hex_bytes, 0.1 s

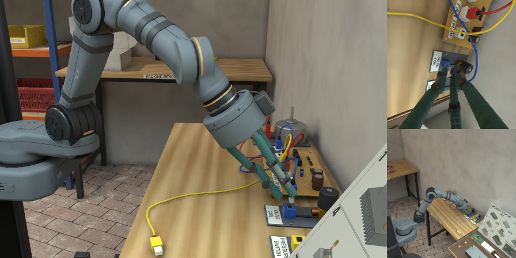R 175 341 626, 60 80 -5, 49 -31 82, 21. Base. Camera 406, 0 34 94, 100 -1 0

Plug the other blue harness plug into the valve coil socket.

815804818800800800E7B800800800
